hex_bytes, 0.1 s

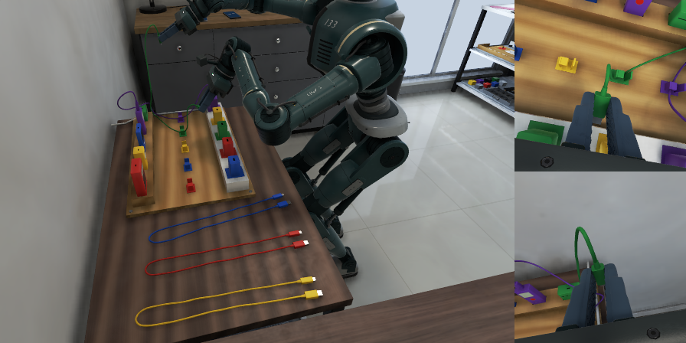R -324 348 1184, -84 50 -21, -25 0 97, 11. L -174 499 967, -57 81 -14, -24 0 97, 15. Base. Camera 614, 0 62 79, 100 0 0

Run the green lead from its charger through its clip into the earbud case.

7F97AB858802831800FFF7FC7B87AB80E90080AFFF800800800
